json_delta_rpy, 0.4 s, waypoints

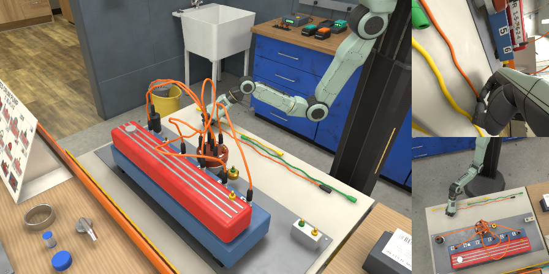R 662 -175 802, 27 -48 -83, 88 48 0, 3, tips 23 39 127, 25 71 129, 8 52 88, -14 48 79. Base. Camera 982 1008 1618, -20 -78 -59, -97 25 -1

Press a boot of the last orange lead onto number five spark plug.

{"arm": {"position": {"x": -0.8, "y": -0.3, "z": 12.7}, "rotation": {"roll": 0.2, "pitch": 0.2, "yaw": 0.0}, "grip": 0.00, "thumb": {"thumb_x": 3.9, "thumb_y": 29.3, "thumb_z": -17.2}, "index": {"index_x": 6.0, "index_y": -26.6, "index_z": -18.2}, "middle": {"middle_x": 0.0, "middle_y": 0.0, "middle_z": -6.8}, "ring": {"ring_x": 0.0, "ring_y": 0.0, "ring_z": -5.2}}}
